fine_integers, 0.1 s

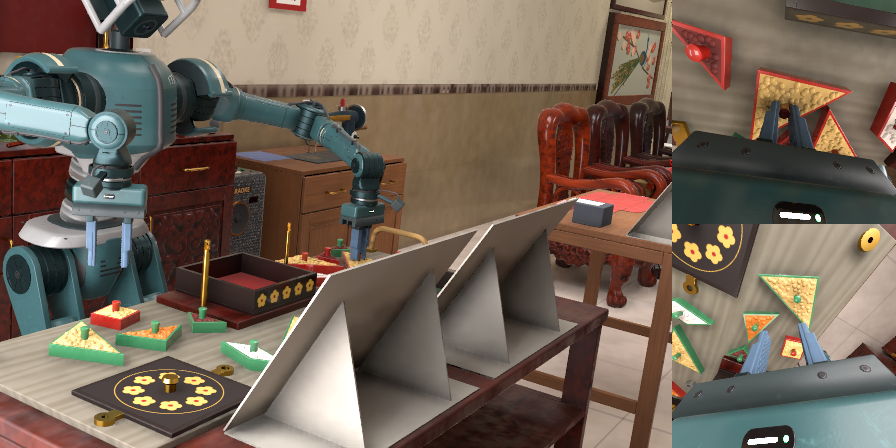R 429 -378 1005, 0 1 -100, -75 -66 -1, 40. L 437 381 890, 0 -1 -100, -10 -100 1, 14. Base. Camera 1483 -1350 1406, -53 82 -22, 83 56 9
42937,-37780,100499,-28534,12970,-32,3989,43696,38103,89004,31308,-1534,-38,1438,0,0,0

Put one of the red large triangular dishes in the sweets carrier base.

42929,-37788,100502,-28533,12969,-33,3989,43719,38110,92153,31308,-1545,-7,0,-5,-3,1
